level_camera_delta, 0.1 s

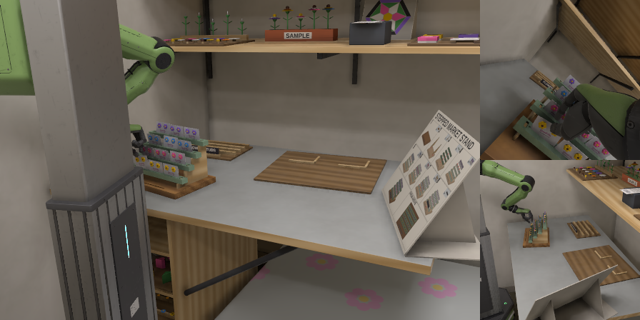R -364 446 1557, 31 92 23, 53 -37 77, 0, tips 20 36 124, 21 60 125, 6 34 78, -10 33 67. Base. Camera 559, -1 30 95, 100 3 0

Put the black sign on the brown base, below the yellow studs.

R493491502500497498500i500500500m500500500r500500500 B500500500
